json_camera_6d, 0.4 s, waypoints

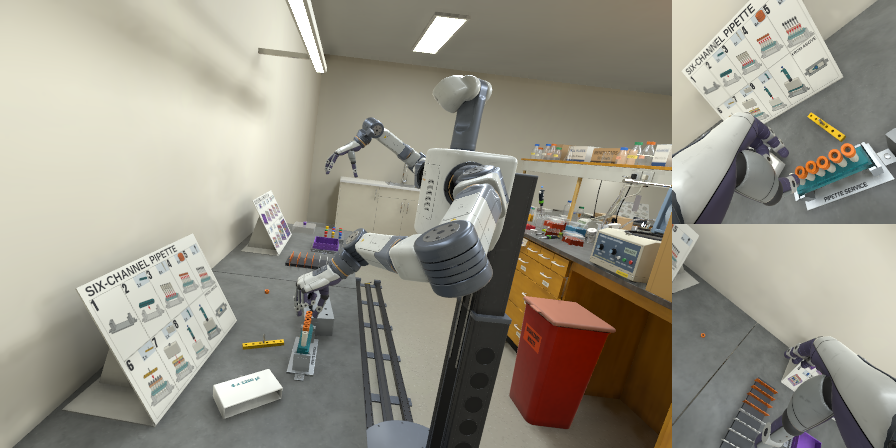R 24 -211 1424, -12 97 22, -99 -11 -4, 96, tips 15 -12 123, 21 106 124, 4 106 125, -13 107 122, -28 104 102. L -72 225 883, -16 96 22, 98 14 10, 14, tips 15 -27 125, 15 -68 126, 6 -45 68, -10 -42 59, -22 -40 55. Base. Camera 565, 12 -97 -22
{"right": {"position": [0.024, -0.211, 1.424], "rotation": [0.015, 0.221, -0.975, -0.993, -0.112, -0.041], "gripper": 0.096, "thumb": [0.015, -0.012, 0.123], "index": [0.021, 0.106, 0.124], "middle": [0.004, 0.106, 0.125], "ring": [-0.013, 0.107, 0.122], "little": [-0.028, 0.104, 0.102]}, "left": {"position": [-0.072, 0.225, 0.883], "rotation": [-0.065, -0.229, 0.971, 0.985, 0.143, 0.100], "gripper": 0.014, "thumb": [0.015, -0.027, 0.125], "index": [0.015, -0.068, 0.126], "middle": [0.006, -0.045, 0.068], "ring": [-0.010, -0.042, 0.059], "little": [-0.022, -0.040, 0.055]}, "base": [0.000, 0.000, 0.000]}

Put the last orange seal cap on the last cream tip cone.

{"right": {"position": [0.024, -0.210, 1.424], "rotation": [0.015, 0.221, -0.975, -0.993, -0.112, -0.041], "gripper": 0.096, "thumb": [0.015, -0.012, 0.123], "index": [0.021, 0.106, 0.124], "middle": [0.004, 0.106, 0.125], "ring": [-0.013, 0.107, 0.122], "little": [-0.028, 0.104, 0.102]}, "left": {"position": [-0.097, 0.194, 0.941], "rotation": [0.025, -0.219, 0.975, 0.989, 0.150, 0.008], "gripper": 0.014, "thumb": [0.015, -0.026, 0.125], "index": [0.014, -0.068, 0.126], "middle": [0.006, -0.044, 0.073], "ring": [-0.010, -0.041, 0.065], "little": [-0.021, -0.039, 0.059]}, "base": [0.000, 0.000, -0.001]}
